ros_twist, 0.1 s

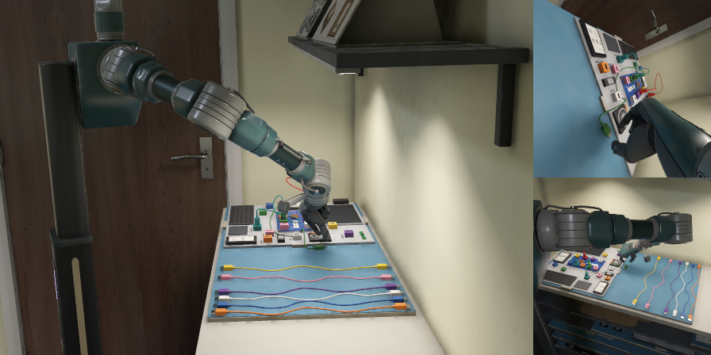R 508 -315 57, 42 3 -91, -4 100 1, 13, tips 15 27 125, 15 66 125, 6 43 74, -10 40 66, -21 39 60. Camera -222 -1780 593, 36 91 -23, 93 -37 -3

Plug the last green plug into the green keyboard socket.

twist: {linear: {x: 0.006, y: 0.002, z: 0.000}, angular: {x: 0.00, y: 0.00, z: 0.00}}
gripper: {position: 0.012}
thumb: {thumb_x: 0.000, thumb_y: 0.000, thumb_z: 0.000}
index: {index_x: 0.000, index_y: 0.000, index_z: 0.000}
middle: {middle_x: 0.000, middle_y: 0.000, middle_z: 0.000}
ring: {ring_x: 0.000, ring_y: 0.000, ring_z: 0.000}
little: {little_x: 0.000, little_y: 0.000, little_z: 0.000}
